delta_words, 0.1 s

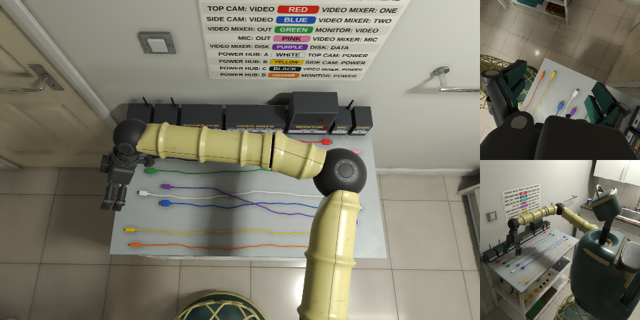R -360 881 222, -47 81 -34, -17 29 94, 112. Base. Camera 1119, 0 94 33, 100 0 0

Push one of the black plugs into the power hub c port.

R right 33 down 15 away 29 tipaway 6 cw 1 tipright 9 B500500500
